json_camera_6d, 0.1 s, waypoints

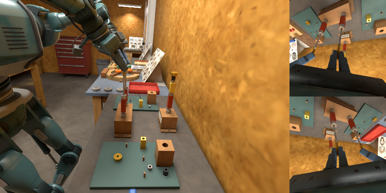R -77 -106 526, 43 61 66, -59 -36 72, 8. L -82 -146 620, 47 88 5, 51 -32 80, 8. Base. Camera 1203, 7 -91 -40
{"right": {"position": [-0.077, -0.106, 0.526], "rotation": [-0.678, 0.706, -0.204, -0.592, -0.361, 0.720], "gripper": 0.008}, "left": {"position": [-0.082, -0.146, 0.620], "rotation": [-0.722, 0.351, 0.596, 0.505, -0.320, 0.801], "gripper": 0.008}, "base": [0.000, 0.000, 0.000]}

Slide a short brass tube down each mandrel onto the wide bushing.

{"right": {"position": [-0.080, -0.063, 0.545], "rotation": [-0.679, 0.706, -0.204, -0.592, -0.361, 0.720], "gripper": 0.006}, "left": {"position": [-0.085, -0.104, 0.639], "rotation": [-0.726, 0.346, 0.594, 0.506, -0.316, 0.803], "gripper": 0.006}, "base": [0.000, 0.000, -0.001]}
